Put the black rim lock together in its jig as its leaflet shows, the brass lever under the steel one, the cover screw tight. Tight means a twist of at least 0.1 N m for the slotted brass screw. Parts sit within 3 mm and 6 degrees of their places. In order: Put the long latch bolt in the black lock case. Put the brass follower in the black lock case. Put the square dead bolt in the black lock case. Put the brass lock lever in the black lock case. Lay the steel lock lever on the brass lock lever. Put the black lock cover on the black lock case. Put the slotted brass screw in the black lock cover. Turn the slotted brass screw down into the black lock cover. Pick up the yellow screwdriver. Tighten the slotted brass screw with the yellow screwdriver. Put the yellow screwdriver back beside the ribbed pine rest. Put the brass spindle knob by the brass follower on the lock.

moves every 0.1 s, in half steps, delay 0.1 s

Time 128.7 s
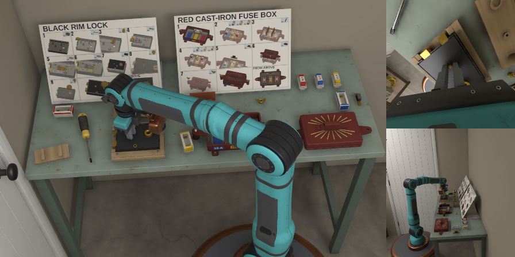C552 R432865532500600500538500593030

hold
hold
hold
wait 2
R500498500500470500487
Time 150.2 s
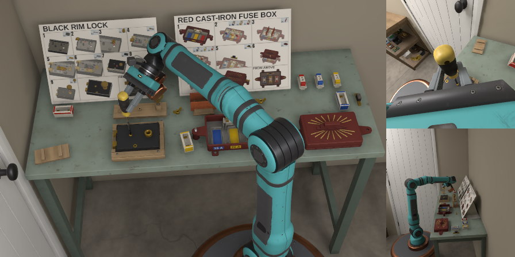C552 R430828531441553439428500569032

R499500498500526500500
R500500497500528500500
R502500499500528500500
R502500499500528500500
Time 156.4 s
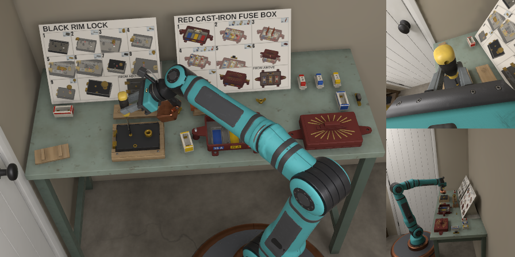C552 R430827532415553503503499600032

R493482498517474493500
R486498501528464487500
R481510501538452484500
R478518504547444486500
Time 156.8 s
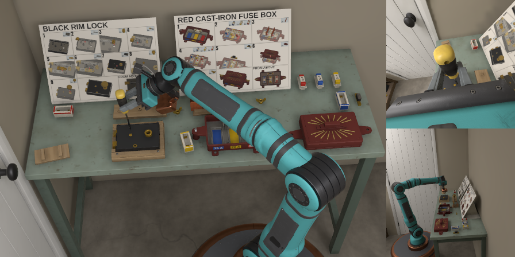C552 R428825533419559494484487598032

R475522503553436488500
R475522506556434491500
R474522505557432493500
R472522506555430497500
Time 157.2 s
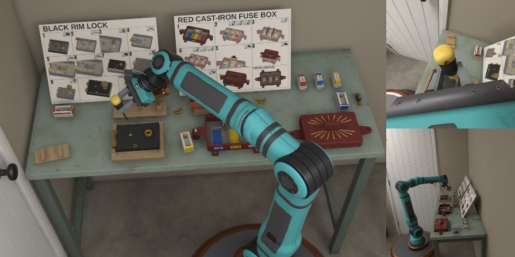C552 R424828534426566486454466582032

R472522506554430500500
R473522507551428502500
R475522506550428503500
R475522506546428506500
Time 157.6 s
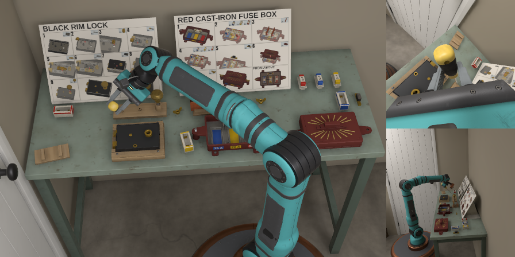C552 R420832535433572479429447546032

R474522505545428507500
R475520503542428506500
R476520505542430506500
R476518505539432506500
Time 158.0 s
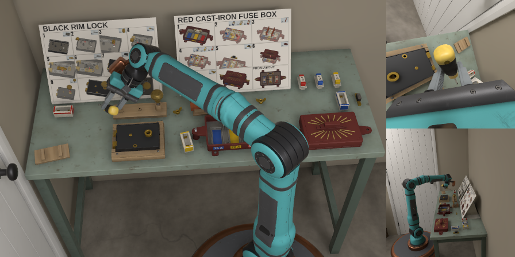C552 R416836536441576472421439501032

R479518505538434507500
R478518507534434510500
R478518507533432511500
R476518505532430514500
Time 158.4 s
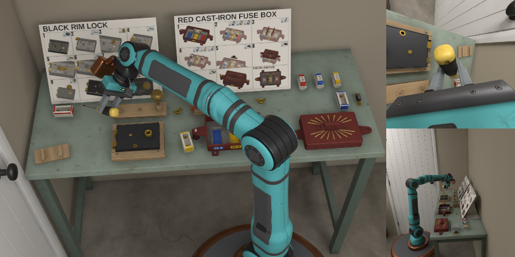C552 R412839538449580468431440460032

R476518505532428514500
R476518505529426513500
R478518507528426514500
R476520508525426514500
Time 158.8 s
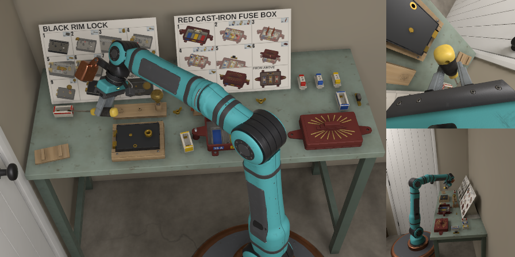C552 R407843539459583463462447424032

R478518507523428515500
R478518507522430513500
R479518505521430515500
R479516505521430515500
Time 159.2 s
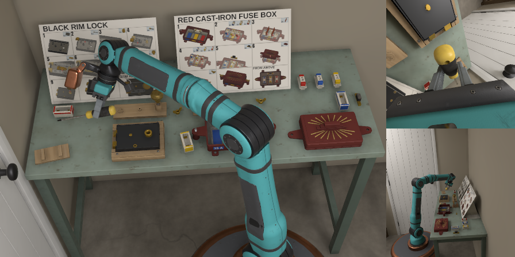C552 R404846541468586459499457410032

R479518508519430516500
R478516507517428517500
R478518507515426517500
R478518507513426518500
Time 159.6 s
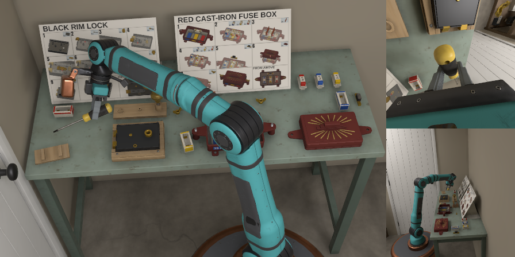C552 R401849542476587458533466412032

R476518508511426519500
R477518509509426518500
R476518508507424520500
R476518508506424518500
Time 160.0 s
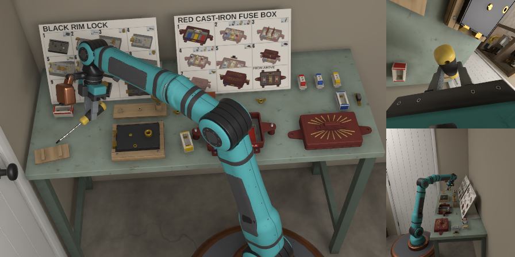C552 R397853544485588455568477431032

R478518507504422519500
R478516507503422518500
R478516507501422519500
R479516508499424518500
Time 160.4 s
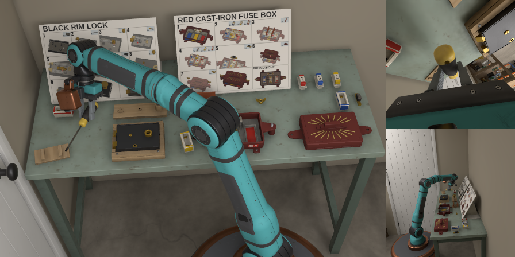C552 R392856545497588453595488471032

R479518508497424517500
R479522508495426516500
R480530507495432514500
R485552503495448511500
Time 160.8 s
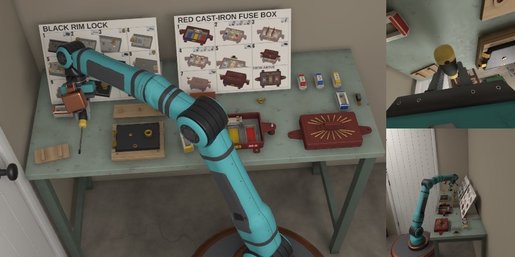C552 R389860547508588453599497511032

R491570502498466507500
R497570500
R500558500
R500542500
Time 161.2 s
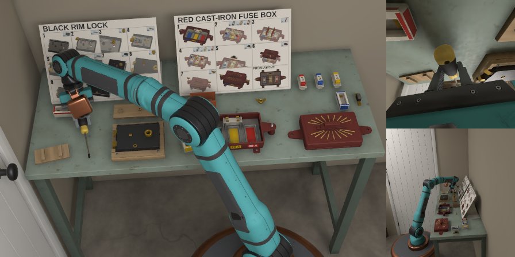C552 R388871548513587453597500526032

R502530499
hold
hold
hold
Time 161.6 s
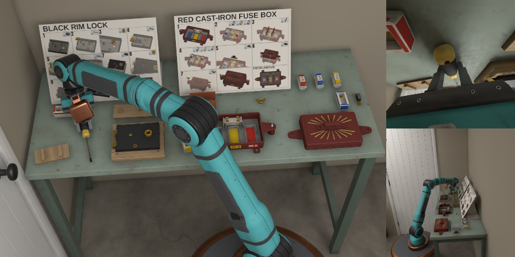C552 R388875548513587453597500526032

R500498497
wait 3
R500498497500500500510
hold
hold
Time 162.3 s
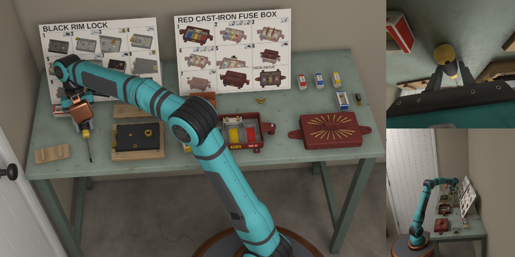C552 R388875548513587453597500526042

hold
R503494498
R503484498
R502468499
R500444497
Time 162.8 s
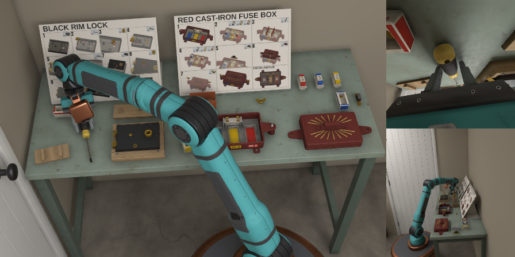C552 R388873548513587453597500526042

R500422497
R503394498
R513376501503500500500
R543378511510498503500
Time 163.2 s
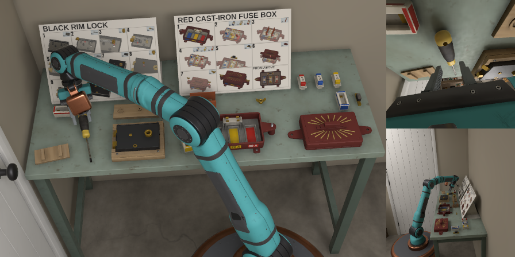C552 R388862548513587453597500526042

R579396524516498505500
R616426536525498507500
R640452546529498509524
R650470549532498509500
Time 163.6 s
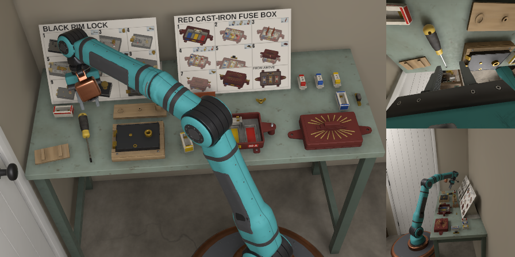C552 R403846553510592463596500527045

R654476551534498510500
R654478551534496510500
R654478551534496510500
R655480552534496510500
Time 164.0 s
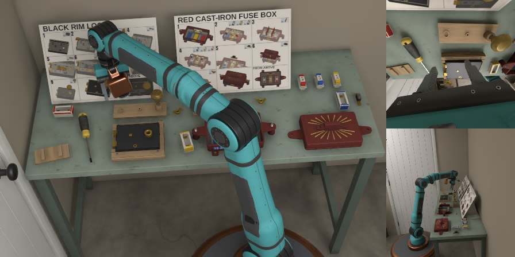C552 R427843561505598480596501528066

R651482550533498508500
R634498543530498507500
R609516534525498507500
R571530522
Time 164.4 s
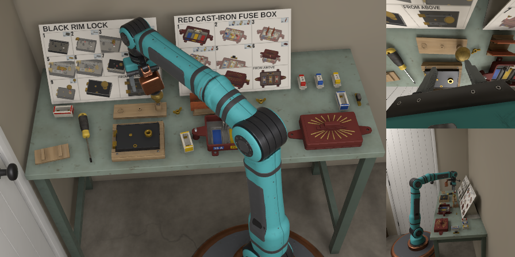C552 R447841567501600495596501529066

R538536512510500500500
R514526502
R504514499
hold
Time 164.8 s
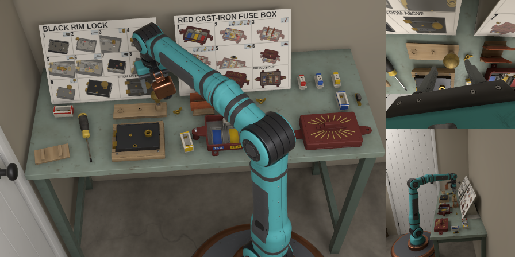C552 R453847569500600500596500530066

hold
hold
R500506497
R502516499
R503530498
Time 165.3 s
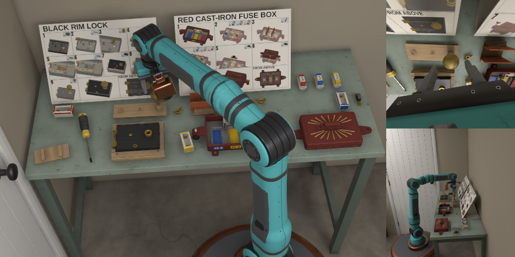C552 R453847569500600500596499530066

R503542498
R503546498501500502500
R503544498
R502532499
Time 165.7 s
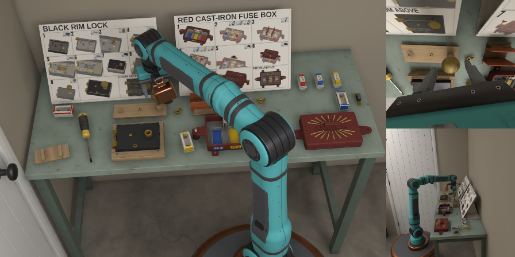C552 R454854570500600500596500530066

R500522497
R500510497
hold
hold
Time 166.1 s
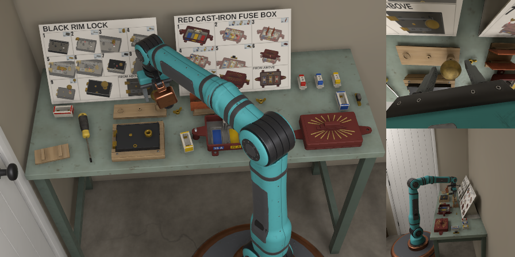C552 R454858570500600501596500530066

hold
R502498499500500500460
R502498499500500500460
R502498499500500500460
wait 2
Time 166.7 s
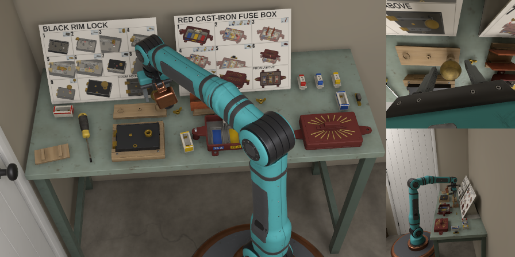C552 R454858570500600501596500530066

R500496497500500500460
R500496497500500500460
R500496497500500500490
R500492497500500500490
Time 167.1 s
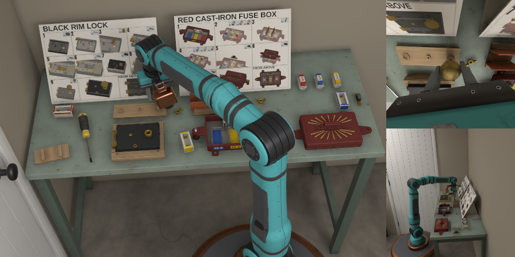C552 R454858570500600500596500530044

R502484496500500500490
R502468496
R500450497
R502444499
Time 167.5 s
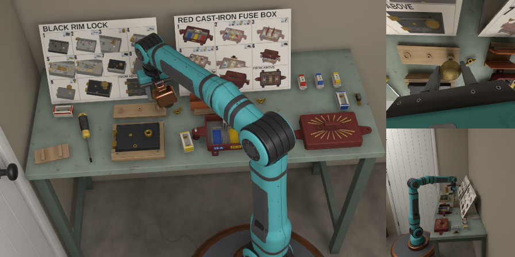C552 R454855569500600500596500530044

R502450499
R502464499
R500478497
R500488497
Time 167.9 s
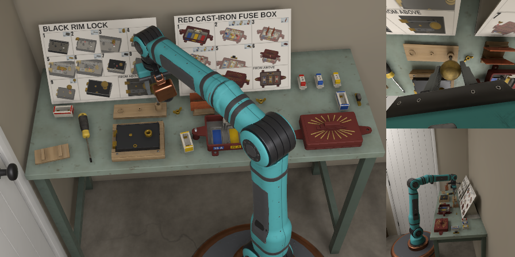C552 R454848570500600500596500530044

hold
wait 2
R501492487
R498488477
R494480452
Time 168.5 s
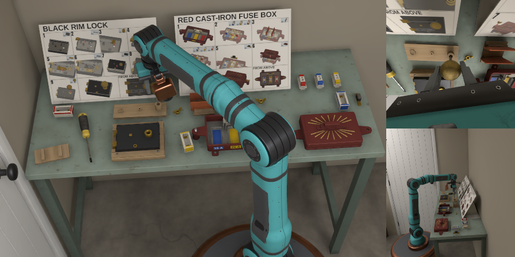C552 R454848569500600500596500530044

R489472428
R484466400
R480460378500498500500
R479458367
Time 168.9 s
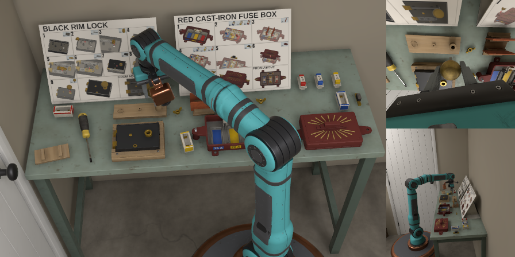C552 R451844558500600501596499529044

R478462365
R484484383
R487510408
R493526443
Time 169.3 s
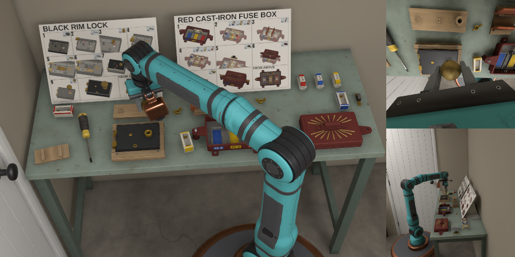C552 R448840538500600501595499530044

R496530471
R499520488
R501510494
hold
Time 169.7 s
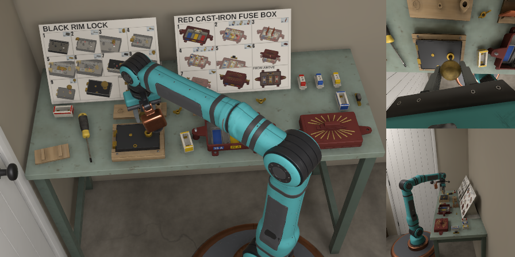C552 R447844533500600500595499530044

hold
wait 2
R500498497500496500500
R500502497500492500500
R499506498500492500500
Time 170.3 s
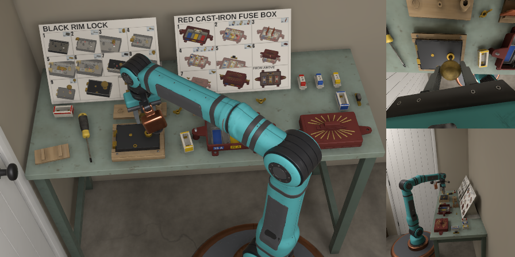C552 R447845533500600500595500531044

R500510497501494502500
R500512497
R502512496
R502512499
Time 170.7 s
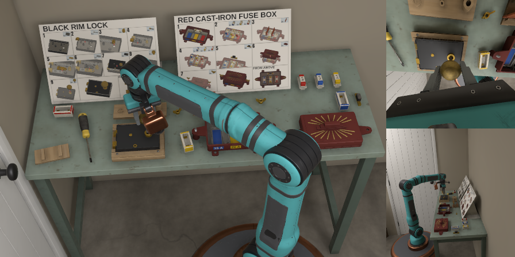C552 R447846533500600501594500534044

R502512499
R502512499
R500512497
R500512497
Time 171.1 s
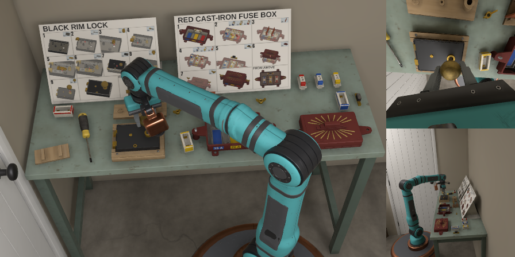C552 R447849533500600501594500534044

R500512497
R502512499
R502514499
R502514499
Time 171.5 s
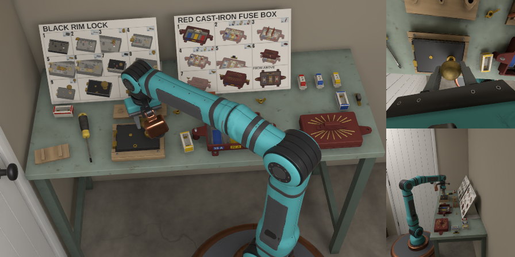C552 R447852533500600501594500534044

R500514497
R502512496
R502512496
R500512497
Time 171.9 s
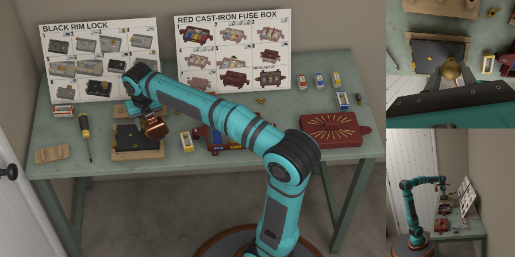C552 R447854533500600501594500534044

R502512499
R502512499
R502512499
R500510497
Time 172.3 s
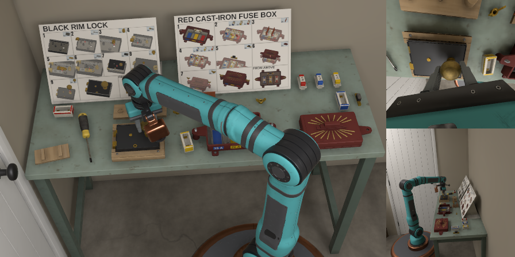C552 R447857533500600501594500534044

hold
hold
hold
R500500497500508500500
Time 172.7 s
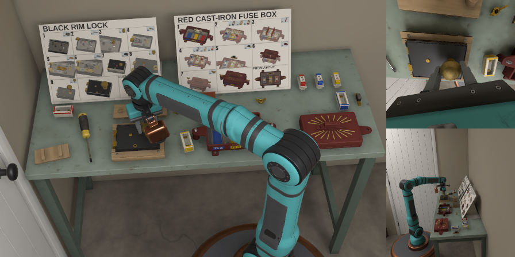C552 R447858533500600501594500534044

R500500497500516500500
R500500497500524500500
R502500499500526500500
hold
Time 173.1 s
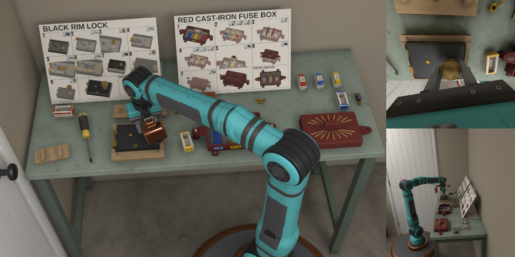C552 R447858533500600501597500525044

hold
R500500497500498500500
R500500497500490500500
R500500497500484500500
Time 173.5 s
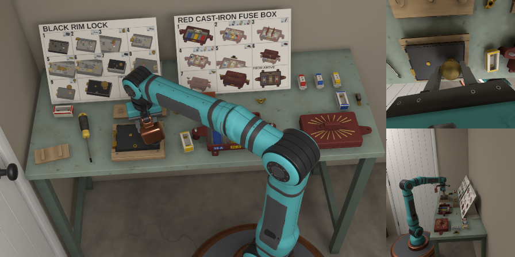C552 R447858533500600501597500522044

R500500497500482500500
R500500497500486500500
hold
hold
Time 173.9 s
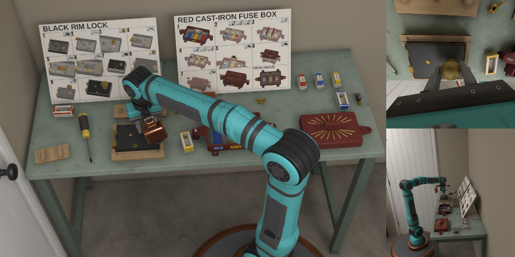C552 R447858533500600501595500530044

hold
hold
R500496497
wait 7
R500498497500500500510
R500498497500500500508
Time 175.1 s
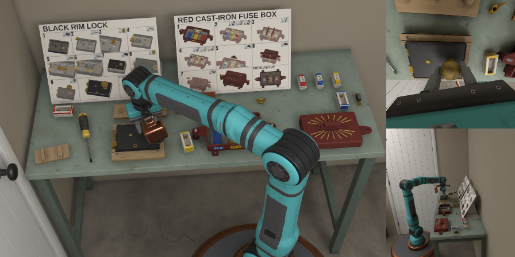C552 R447858533501600501595499531045

hold
hold
R503496498
R502486499
R502472499
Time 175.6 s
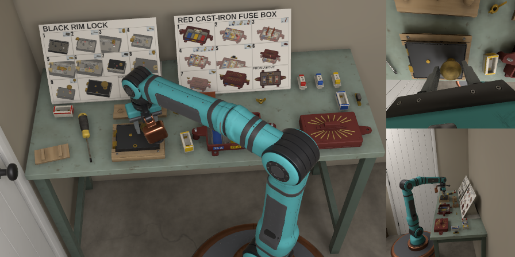C552 R447858533501600500595499531052

R500444497
R500422497
R502402496
R502400496
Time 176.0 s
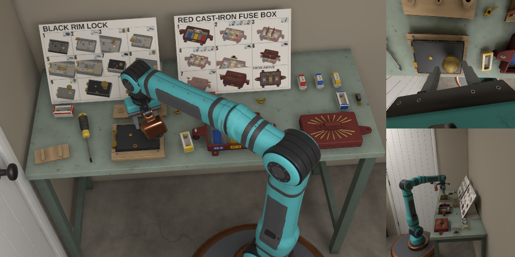C552 R447848533501600500595499531052

R502416499
R502438499
R502464499
hold
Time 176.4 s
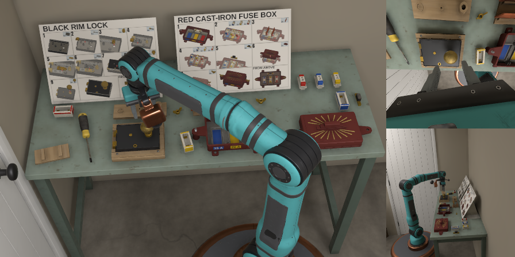C552 R447836533501600500595499531052

hold
hold
hold
hold
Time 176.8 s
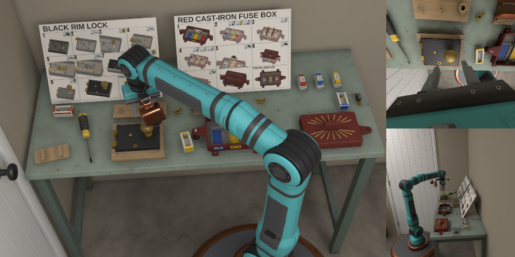C552 R447836533501600500595499531052

hold
hold
hold
hold
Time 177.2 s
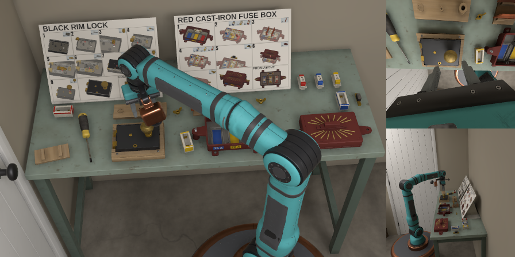C552 R447836533501600500595499531052

hold
hold
hold
hold
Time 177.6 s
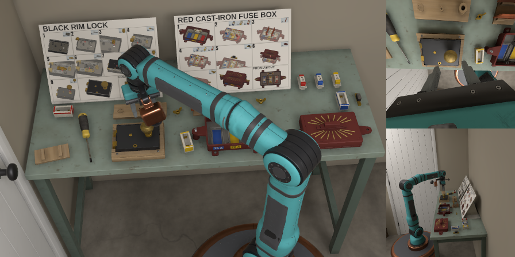C552 R447836533501600500595499531052

done
